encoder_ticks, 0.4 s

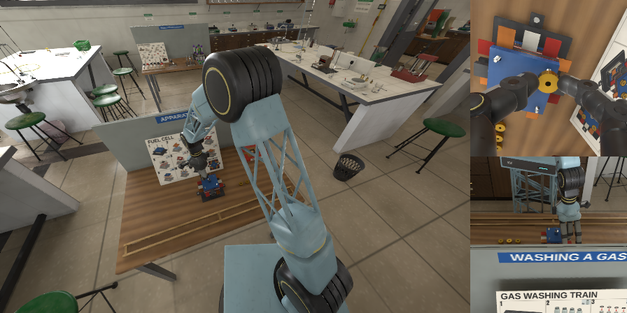R joints -34 34 3 107 -2 38 7, 574 376 911, 0 0 -100, 86 52 0, 19, tips 0 -23 176, 30 95 176, 0 20 178, -30 94 177. Torso joints 492. Camera 20 201 1644, 69 -2 -73, -3 -100 0
1659,2436,2077,3270,2022,2485,2126,19,0,-23,176,30,95,176,0,20,178,-30,94,177,492

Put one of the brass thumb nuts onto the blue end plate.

1659,2442,2077,3270,2021,2478,2127,5,0,-16,173,30,95,176,0,8,173,-30,94,177,492
